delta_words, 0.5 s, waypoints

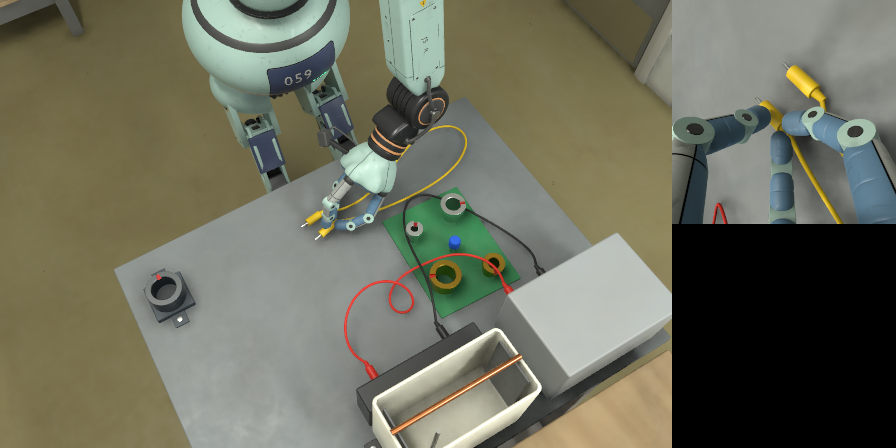R -50 1004 562, -54 71 -45, 55 70 46, 10, tips 0 -21 147, 9 2 143, -8 3 143. Base. Camera 1028, -4 87 48, 100 5 0

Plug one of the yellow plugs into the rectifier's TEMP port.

R right 14 up 132 away 35 tipnear 1 ccw 16 close 10t500500500i492500496m508498495 B500500500
